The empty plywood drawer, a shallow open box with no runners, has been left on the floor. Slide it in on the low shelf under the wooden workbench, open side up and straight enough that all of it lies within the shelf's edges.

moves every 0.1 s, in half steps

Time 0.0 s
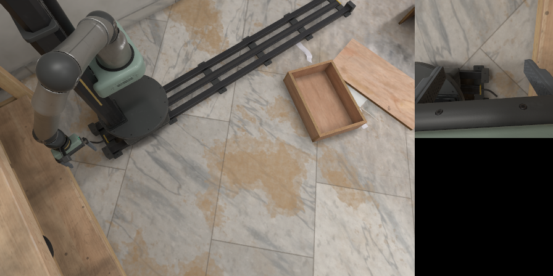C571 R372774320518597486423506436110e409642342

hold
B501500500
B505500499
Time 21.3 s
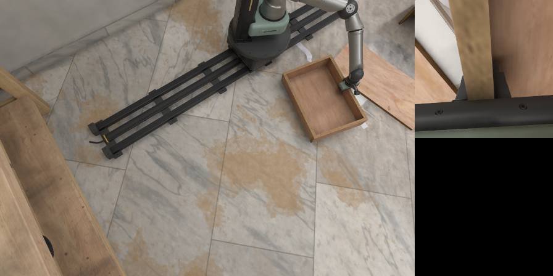C571 R738870464524597507408525469018e695763527

R465408486513500468500e491406475
R460412485512500470500e484416471
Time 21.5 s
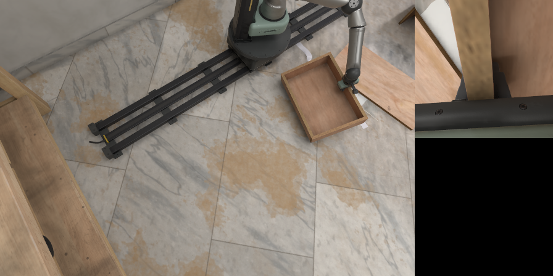C571 R734861463535593511412537470018e695752525

R457414484510500473500
R455414483510500478500
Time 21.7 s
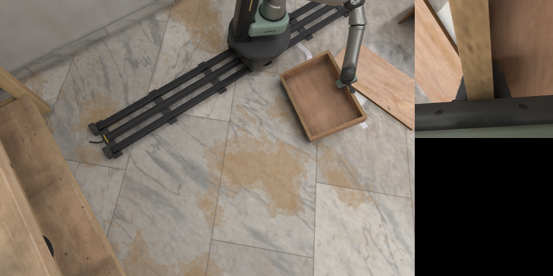C571 R729852461545588514416547472018e692744522

R453414482508500486500
R455414483504500497500
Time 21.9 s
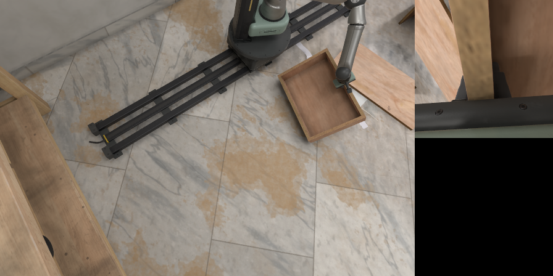C571 R725845460554583517422556474018e689737517

R454406484
R457416484
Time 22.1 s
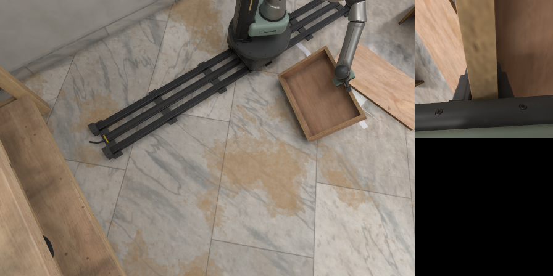C571 R720836458555581519423558475023e686730515

R473448488493500517500
R487478495
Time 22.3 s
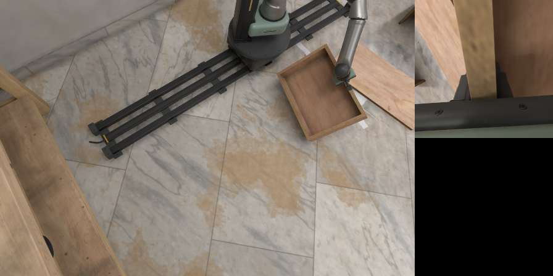C571 R718833457555582518422558475020e685726516

R494488499
R498502499
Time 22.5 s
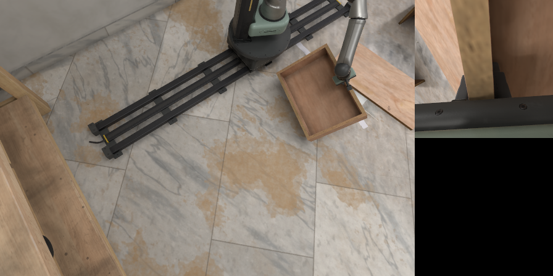C571 R719833457555582518422558475018e685726516

R495490497
hold
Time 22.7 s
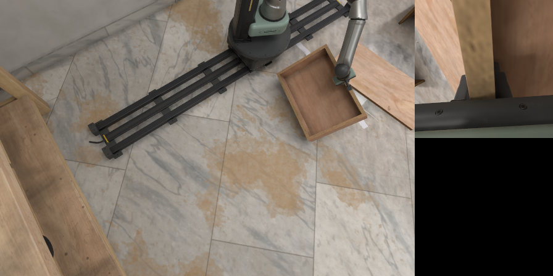C571 R719832457555581518423558475021e685727516

R490482497492500523500
hold
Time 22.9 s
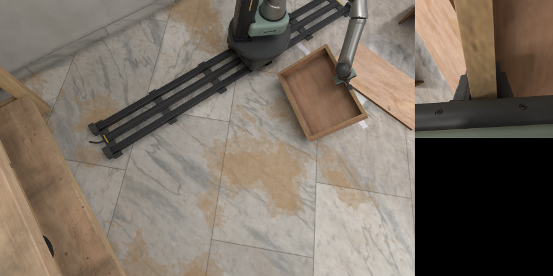C571 R719832457553583517421556474021e685726516

hold
R471478491495498518500e506498510
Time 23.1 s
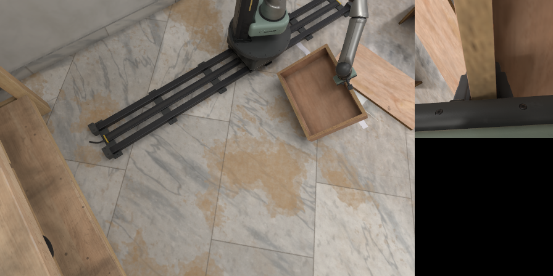C571 R718832457553583517421556474021e685726517

R445462484496496516500e498486504
R425450476493496517500
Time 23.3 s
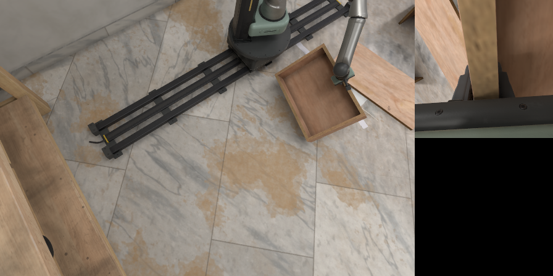C571 R712828455554582519422557473024e684724515

R417446474492494519500
R414444470494494520500
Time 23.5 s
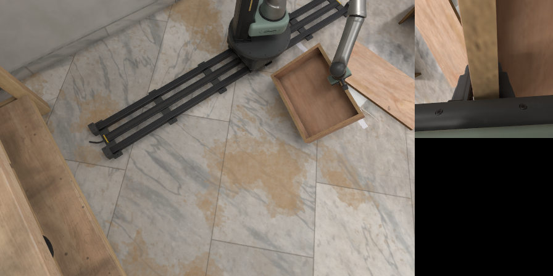C571 R703822452553583520423556470024e681720513

R413444472494496520500
R415442473493496517500
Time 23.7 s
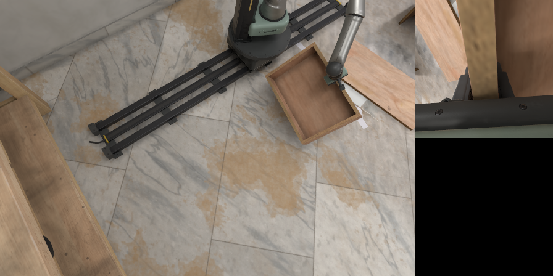C571 R694817449551583522423556469023e677717510

R416442471492496516500e483478493
R416444471492496516500
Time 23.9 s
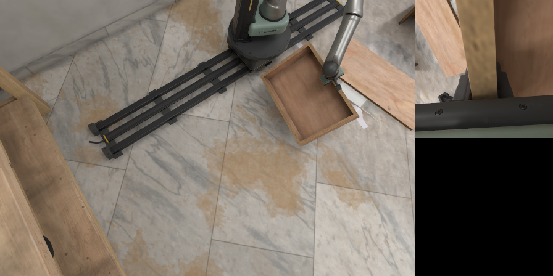C571 R686811446551583524424556467022e674714507

R416444471492496516500
R416442471492496516500
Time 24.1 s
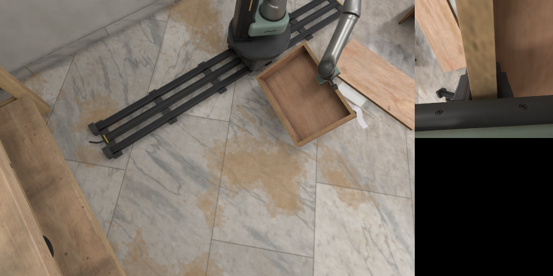C571 R677806443550583525425556465022e670712505

R416444471492496516500
R415444473492498516500
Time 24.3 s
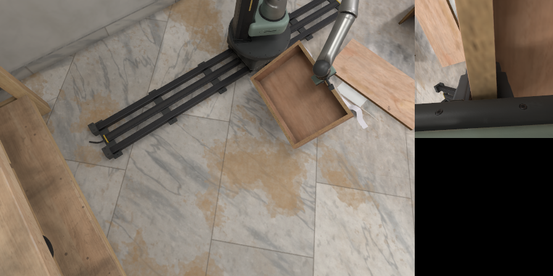C571 R668800441550583526426556463022e666709501

R412446478492498516500e480484491
R410450486490498515500
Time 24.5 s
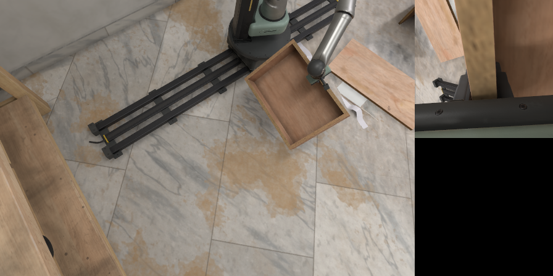C571 R659795439549583527427556462022e662708499

R409454497489498517500
R405460504492498516500
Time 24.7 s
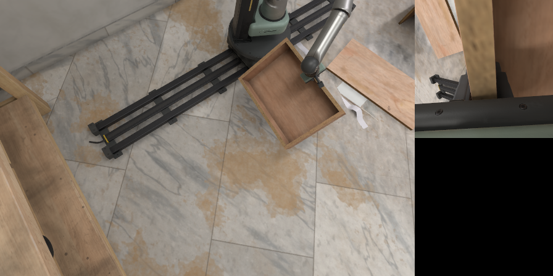C571 R649791439549583527427556460021e658705497

R402464509493498517500
R403464512492498516500
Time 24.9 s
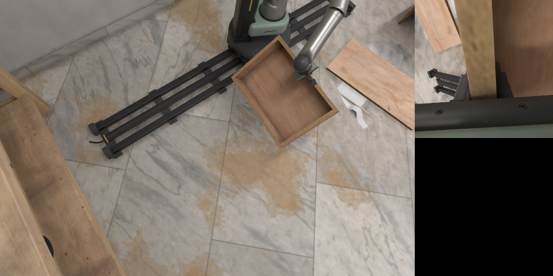C571 R639788441548583529428556459021e653703495

R404464514490498515500e481482501
R404466514489498517500
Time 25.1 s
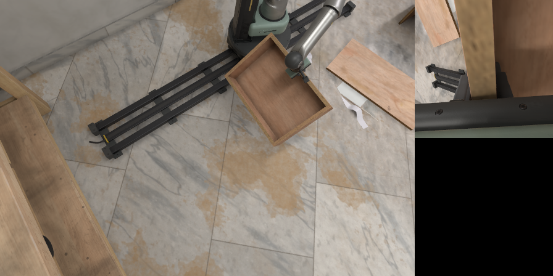C571 R628785443549582529429557458021e649701494

R405466513491498518500
R405464513492498516500
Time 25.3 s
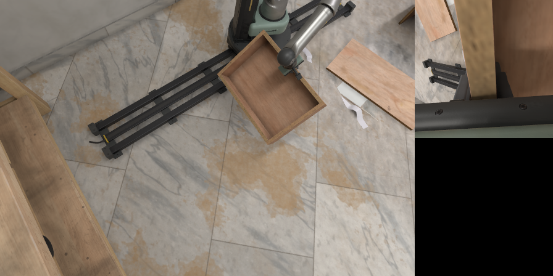C571 R618782445547583531430556457021e645700492

R403464512490498515500
R403464512e472486497
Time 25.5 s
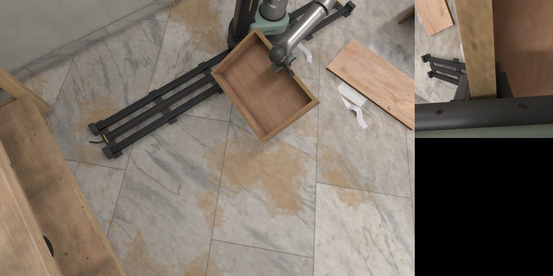C571 R608779447548582531431557456021e639698490

R403464512489498517500e472490497
R405466513e469486499
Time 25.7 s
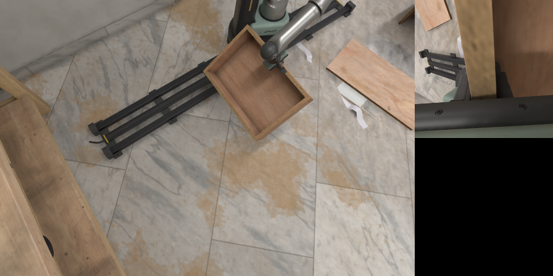C571 R598776449547582532431557455021e635698488

R405464513489498517500
R405464513489498517500
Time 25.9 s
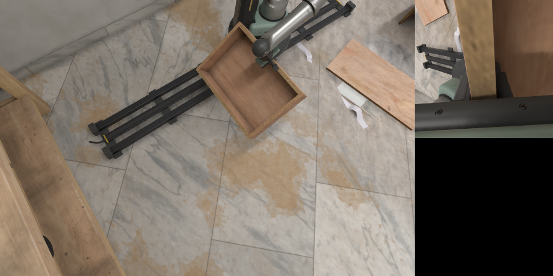C571 R588773450546582533432557454021e629698487

R407464514489498517500
R417468510
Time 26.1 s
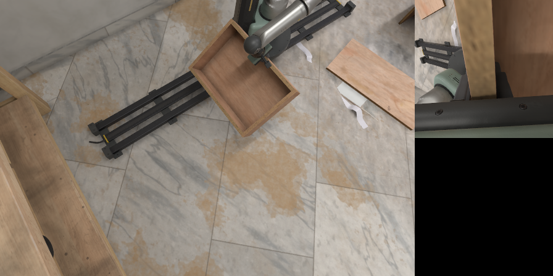C571 R578770452545583533432556453021e623697485

R433472507488500514500
R461480502
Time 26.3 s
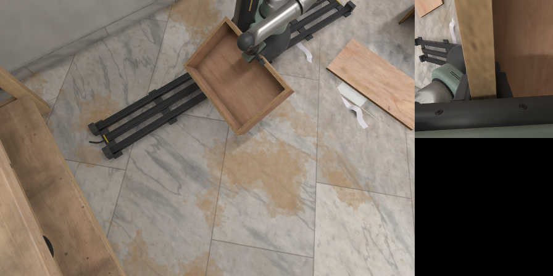C571 R572768454546583533432556453021e618697484

R484488496e512496504
Re520496506
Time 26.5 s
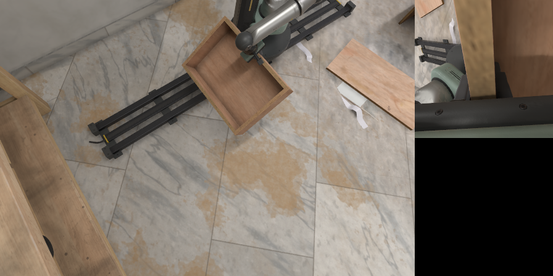C571 R572768453546583533432556453020e617698484

hold
R495490497487498520500
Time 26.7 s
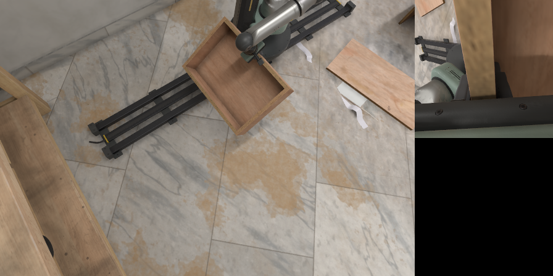C571 R572768453546583533433556452020e618698483

R495490497486500522500 B498499500
R494488494484502521500 B493497500
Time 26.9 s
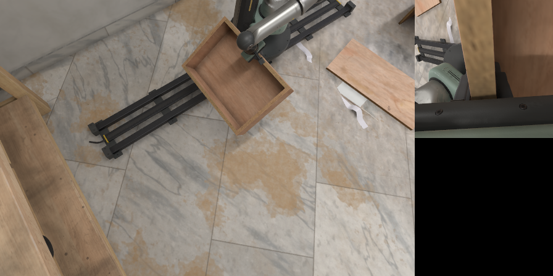C571 R571768453544584532431554451021e619698484

B488494500
R494490494488500518500 B484491500
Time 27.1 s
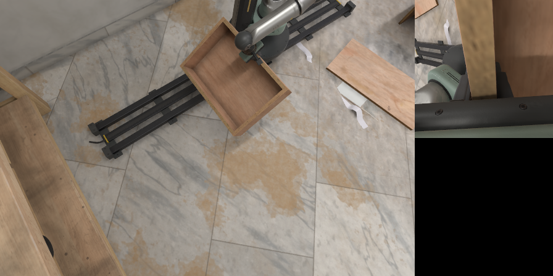C571 R568768451543585530430553451021e617697483

B480490499
R493490496489498517500 B476488499
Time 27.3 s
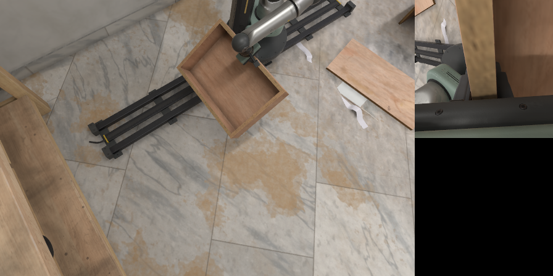C571 R564768448542585531430552451022e613697480

B472485500
B467483500
